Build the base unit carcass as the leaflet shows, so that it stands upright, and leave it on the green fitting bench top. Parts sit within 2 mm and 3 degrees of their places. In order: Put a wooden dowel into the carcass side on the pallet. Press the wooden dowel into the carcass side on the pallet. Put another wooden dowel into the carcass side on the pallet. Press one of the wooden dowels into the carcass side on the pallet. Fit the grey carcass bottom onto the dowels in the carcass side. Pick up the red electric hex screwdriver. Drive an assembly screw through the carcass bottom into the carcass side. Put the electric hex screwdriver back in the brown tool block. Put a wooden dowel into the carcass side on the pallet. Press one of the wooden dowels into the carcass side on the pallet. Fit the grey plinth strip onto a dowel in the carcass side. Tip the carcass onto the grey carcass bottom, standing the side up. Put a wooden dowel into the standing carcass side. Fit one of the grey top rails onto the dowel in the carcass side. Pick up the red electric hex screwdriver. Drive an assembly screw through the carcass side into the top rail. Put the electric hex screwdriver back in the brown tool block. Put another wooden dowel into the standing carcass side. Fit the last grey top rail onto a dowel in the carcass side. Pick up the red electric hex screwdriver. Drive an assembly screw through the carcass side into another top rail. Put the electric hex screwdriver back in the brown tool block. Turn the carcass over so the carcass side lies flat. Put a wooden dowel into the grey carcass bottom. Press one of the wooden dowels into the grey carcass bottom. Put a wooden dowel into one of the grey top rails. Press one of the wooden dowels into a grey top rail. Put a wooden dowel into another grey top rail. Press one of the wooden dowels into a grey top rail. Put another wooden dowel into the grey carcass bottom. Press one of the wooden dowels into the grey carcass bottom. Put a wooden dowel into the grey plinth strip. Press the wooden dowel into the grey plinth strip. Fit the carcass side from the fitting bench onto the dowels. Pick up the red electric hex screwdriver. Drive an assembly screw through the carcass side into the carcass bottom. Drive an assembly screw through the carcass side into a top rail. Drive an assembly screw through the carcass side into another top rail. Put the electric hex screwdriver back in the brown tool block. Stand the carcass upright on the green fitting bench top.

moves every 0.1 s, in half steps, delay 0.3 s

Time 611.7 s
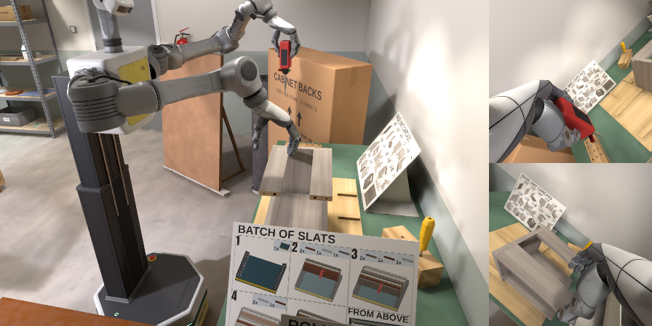C527 R512595475487599506599514495079t511503634i524599636m507598636r489600632e414547431 L540557617506600504408504538035t515474633i528423636m508422636r489433631e474552692

Lt503450475r500501500
Lt503450475r500498501
Lt503450475r500497501
Lt503450475r500497501
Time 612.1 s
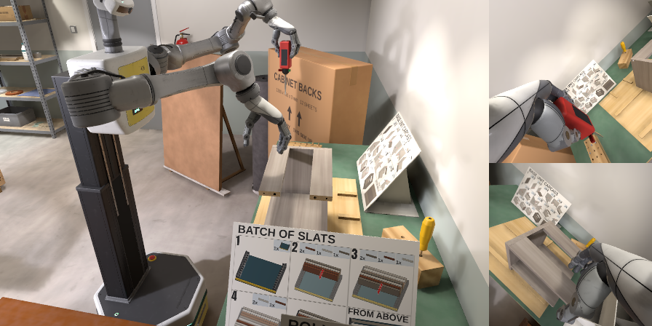C527 R509594476483598504598517496079t511503634i524599636m507598636r489600632e413546431 L540557617506600504408504538035t515474633i528423636m508422636r489436630e475552692

Lt503450475r500499500 B503501495
Lt503450475r500502499 B509502484
Lt503450475 B517504471
R503502497 L504500495502500501500t502450475r500503499 B525506460
